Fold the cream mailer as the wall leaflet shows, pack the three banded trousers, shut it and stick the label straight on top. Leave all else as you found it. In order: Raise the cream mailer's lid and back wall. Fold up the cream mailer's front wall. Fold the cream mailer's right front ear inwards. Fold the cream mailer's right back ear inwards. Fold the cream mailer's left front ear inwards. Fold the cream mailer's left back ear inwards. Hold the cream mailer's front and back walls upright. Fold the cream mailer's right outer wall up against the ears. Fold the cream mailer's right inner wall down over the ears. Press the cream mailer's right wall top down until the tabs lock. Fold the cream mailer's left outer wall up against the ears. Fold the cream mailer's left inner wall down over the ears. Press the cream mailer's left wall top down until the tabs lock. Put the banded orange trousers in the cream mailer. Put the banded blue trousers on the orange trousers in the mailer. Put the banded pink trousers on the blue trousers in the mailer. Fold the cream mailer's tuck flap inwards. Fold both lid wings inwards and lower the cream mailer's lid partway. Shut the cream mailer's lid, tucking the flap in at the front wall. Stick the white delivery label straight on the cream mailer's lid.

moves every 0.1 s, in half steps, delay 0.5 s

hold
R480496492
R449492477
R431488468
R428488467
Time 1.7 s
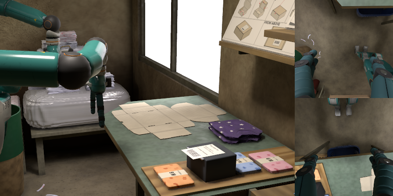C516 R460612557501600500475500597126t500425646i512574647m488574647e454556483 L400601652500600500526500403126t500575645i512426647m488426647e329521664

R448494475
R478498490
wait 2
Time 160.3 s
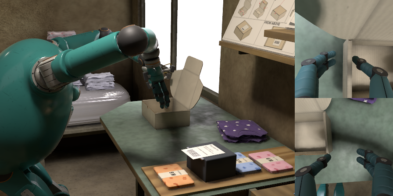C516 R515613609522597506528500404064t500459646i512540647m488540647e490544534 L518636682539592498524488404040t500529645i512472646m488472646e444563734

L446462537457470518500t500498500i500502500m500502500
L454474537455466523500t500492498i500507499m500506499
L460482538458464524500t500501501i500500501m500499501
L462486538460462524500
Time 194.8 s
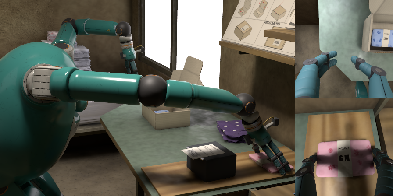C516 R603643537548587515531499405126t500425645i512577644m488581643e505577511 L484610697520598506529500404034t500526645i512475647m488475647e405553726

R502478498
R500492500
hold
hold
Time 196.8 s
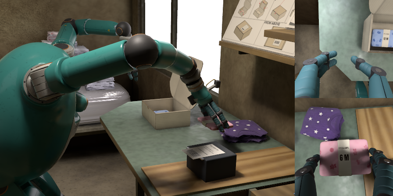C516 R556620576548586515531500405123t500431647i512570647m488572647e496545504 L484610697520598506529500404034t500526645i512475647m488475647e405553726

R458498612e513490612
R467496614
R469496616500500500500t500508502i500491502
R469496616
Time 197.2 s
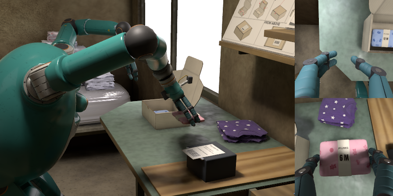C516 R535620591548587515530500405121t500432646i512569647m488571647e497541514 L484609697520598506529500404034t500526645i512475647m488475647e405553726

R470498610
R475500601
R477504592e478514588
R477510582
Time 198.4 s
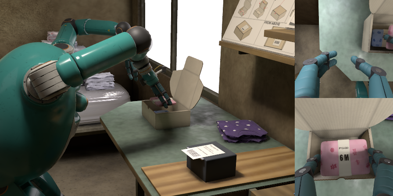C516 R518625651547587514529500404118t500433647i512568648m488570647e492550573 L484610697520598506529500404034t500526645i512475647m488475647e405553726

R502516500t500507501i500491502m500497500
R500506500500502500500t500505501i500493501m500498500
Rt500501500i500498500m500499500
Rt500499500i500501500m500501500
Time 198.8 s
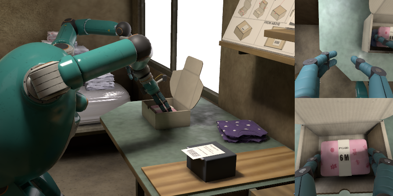C516 R519635653547587515530500404118t500434647i512568648m488570648e493557575 L484610697520598506529500404034t500526645i512475647m488475647e405553726

Rt500497500i500502500m500503500
Rt500496501i500503501m500504500
Rt500496501i500504500m500505499
Rt500488495i500510496m500513493
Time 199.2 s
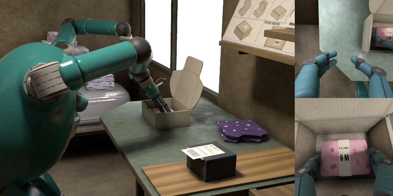C516 R519637653548587514529499404118t500434647i512568647m488570647e493558576 L484610697520598506529500404034t500526645i512475647m488475647e405553726

Rt500489494i500509495m500515491
Rm500515491
Rt500495497m500503498
Rt500498499i500502499m500497502
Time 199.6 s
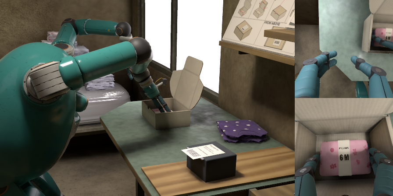C516 R519637653548587514529500404126t500428647i512573647m488573647e493558576 L484610697520598506529500404034t500526645i512475647m488475647e405553726

Rm500495503
Rm500497502
hold
hold
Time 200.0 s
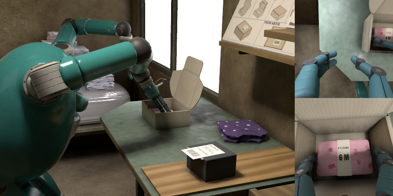C516 R519638653548587514529500404126t500418641i512581643m488586639e493558576 L484610697520598506529500404034t500526645i512475647m488475647e405553726

R498472498
R495444495
R492424481
R491424463t500498499i500502499m500502499e502440459
R497444433e510440435
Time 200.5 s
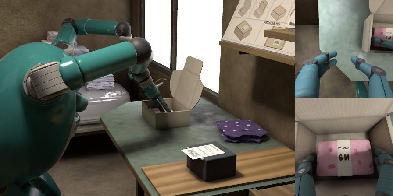C516 R519638653548587514529500404126t500417641i512582642m488582642e493558576 L484610697520598506529500404034t500526645i512475647m488475647e405553726

R502472414500498502500t500504502i500496502m500496502
R501484433501494506500i500496502m500497502
R496490460500488512500i500496502m500496502
R494490477501486514500t500504502i500495503m500495503
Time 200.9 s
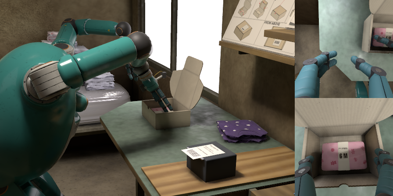C516 R518625650548587515529500404126t500417641i512582642m488582642e493548570 L484610697520598506529500404034t500526645i512475647m488475647e405553726

R494490479503486514500t500507503i500492503m500491504
R494490477503486514500t500509503i500489503m500489503
R492490477503484514500t500508502i500490502m500489502
R492490477503484514500t500506500i500492500m500489500
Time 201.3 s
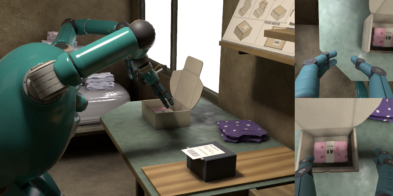C516 R517618635545588517532502405126t500420642i512580643m488581643e497542554 L484610697520598506529500404034t500526645i512475647m488475647e405553726

R494490477503486514500t500505500i500492500
R494488479503486514500t500509500i500489500m500490500
R494490477503486514500t500509500i500493500
R494490477503486514500t500508500i500489500m500489500
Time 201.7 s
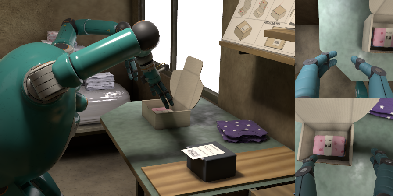C516 R515616630533591523542507410126t500428646i512570647m488571647e500542544 L484610697520598506529500404034t500526645i512475647m488475647e405553726

R494490479503486514500t500507500i500496500m500495500
R496494489t500507500i500496500m500495500
R499498496500498502500t500501500i500499500m500499500
Rt500500501i500495500m500495500
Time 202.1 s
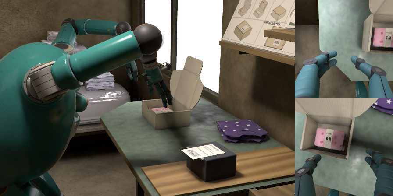C516 R514614625521594528551514415105t500437646i512559647m488559647e501544535 L484610697520598506529500404034t500526645i512475647m488475647e405553726

Rt500502500i500498500m500499500
Rt500502499i500501500
R500498500t500504499i500498500m500498500 L500498500
R500486500t500500499i500499500m500499500e502504498 L500488500e498488500
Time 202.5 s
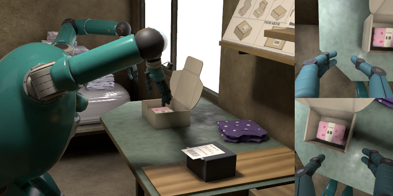C516 R512612622512594531556519419089t500446646i512553647m488552647e502546530 L484610697520598506529500404034t500526645i512475647m488475647e405553726

R500468500500500498500t500504500i500496500m500497500e503502495 L500468500502500498500e495466497
R498452500502500498500t500501500i500501500m500501500e499492496 L500450500e493450495
R498442500502500498500i500501500e495486497 L498444498500500498500e495450497
R498446500m500502500e490480500 L498448498500500498500e496454499
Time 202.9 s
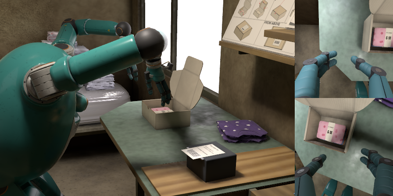C516 R512612622512594531556519419086t500447646i512551647m488550647e502546530 L484610697520598506529500404034t500526645i512475647m488475647e405553726

R500452502e486474501 L500450500e498456500
R500460500e482474501 L500460502e500464502
R500466500e480476502 L500466500e502474502
R500474500e478482502 L500474500500500502500e505484503
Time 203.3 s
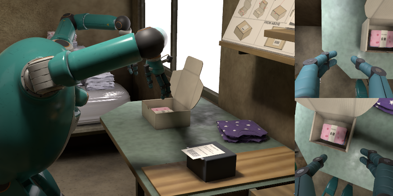C516 R512602621514594531556518420083t500449645i512549647m488549647e501544529 L484600697522597506529500404034t500526645i512475647m488475647e403544725

R500490500500500502500e476494505 L502488500500500502500e511496504
R502508502499500504500e487512505 L502506502499500504500e513512504
R502512502
L500508500500500502500
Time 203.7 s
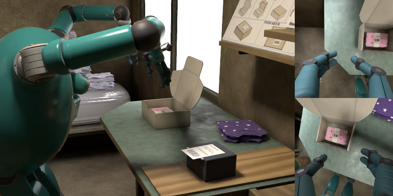C516 R512592622514594531557518420084t500449645i512550647m488550647e498538530 L484590697522597506529500404034t500526645i512475647m488475647e403536725

hold
hold
B500501500
B501505499
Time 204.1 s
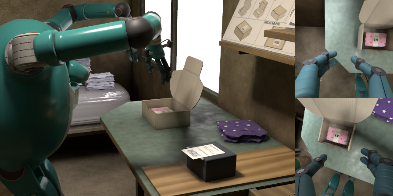C516 R512593622511595530556519419084t500449645i512550647m488550647e495540531 L484590697519598506529500404034t500526645i512475647m488475647e405537726

B504512498
B507519498
B509525497
B510529496
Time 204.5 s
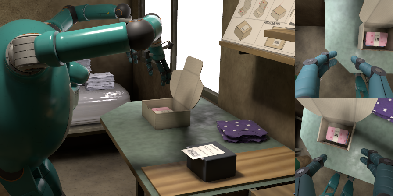C516 R512592622512595530556519419084t500449645i512550647m488550647e495539531 L484589697520598506529500404034t500526645i512475647m488475647e405537726

B510532495
B510532495
B510530495
B509526496
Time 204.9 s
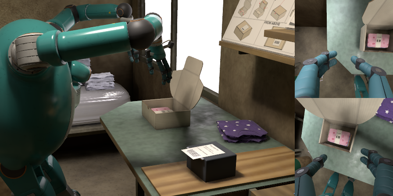C516 R514592629512595530556519419084t500449645i512550647m488550647e496539538 L486589704520598506528500404034t500526645i512475647m488475647e408537734

B508521497
B506515498
B503508499
hold
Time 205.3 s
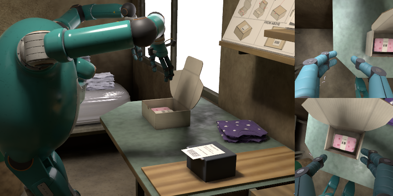C516 R517592642513595530554519418084t500449645i512550647m488550647e497539551 L490589718520598506527500404034t500526645i512475647m488475647e412537748

hold
hold
hold
hold
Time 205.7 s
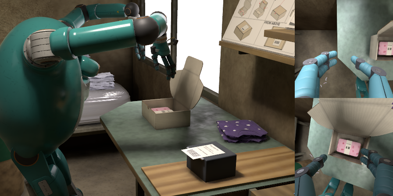C516 R519592649513595530554519418084t500449645i512550647m488550647e499539557 L493589725520598505526500403034t500526645i512475647m488475647e415537755

hold
hold
R499504496500496500500 L504498497498498502500
R499530486504482497500 L524496487486484511500
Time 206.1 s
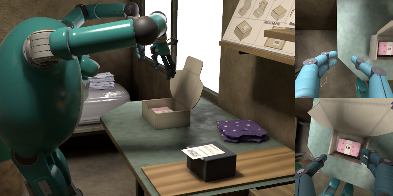C516 R519592648513595530554519418084t500449645i512550647m488550647e499539557 L493589724520598506526500403034t500526645i512475647m488475647e415537755

R499560476505464493500t500503500i500498500m500498500 L548492474474468521500i500501500m500501500
R501586465508446488500t500504500m500497500 L563490468465456529500t500499500
R499596464511434486500i500497500 L565488465461452532500
R499592472517428481500t500504500i500495500m500495500 L563490466460450534500
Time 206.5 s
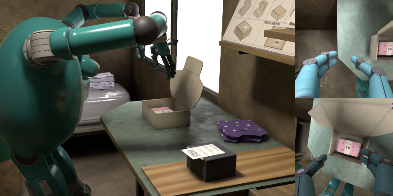C516 R519592648513595530555519418084t500449645i512550647m488550647e499539557 L493589724519598505527500404034t500526645i512475647m488475647e415537755

R501580484520426476500t500507500i500491500m500492500 L563490468458448535500i500501500m500501500
R503566493523430473500t500509500i500495500m500495500 L563490470458446535500
R506552501525438473500t500508500i500493500m500492500 L563490470456444535500
R507538507525446473500t500506500i500494500 L563492468456444535500t500499500
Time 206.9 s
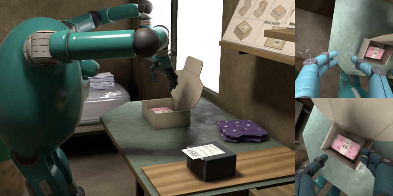C516 R518609641507592539582517446079t500452645i512548647m488548647e499552546 L505587717501599484556486418033t500526645i512476647m488476647e435546751

R509530513523452473500t500502500i500496500m500496500 L561492468456444537500
R509522517524458475500t500503500i500497500m500497500 L559492470456446535500
R510516519526462477500t500510500i500490500m500490500 L559492470457446533500i500501500m500501500
R510510520526466477500t500512500i500488500m500488500 L559494468460448534500t500497499i500504499m500504499
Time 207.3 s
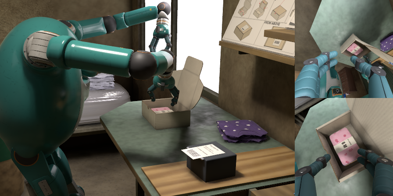C516 R519624640499584555600504496063t500461646i512541647m488541647e496567538 L519584709489586451587484454032t500525645i512477647m488476647e452552742

R508506521524470479500t500512500i500488500m500488500 L559494466461452532500t500499500i500501500m500501500
R507504513516482487500t500501500i500499500m500499500 L555492469464456527500
Rt500505499i500496499m500496499 L548494474472462524500
Rt500504500i500496500m500496500 L528496485482478514500
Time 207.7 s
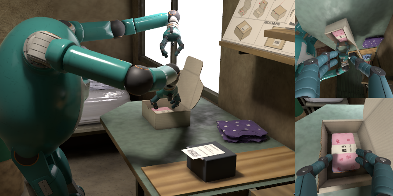C516 R520629643493573568594483528052t500466646i512535647m488535647e493578537 L532582701496562422600502497031t500524645i512477647m488477647e462557734

Ri500495500 L509498494
Ri500495500m500496500
Rt500503499i500497499
Rt500501500i500498500
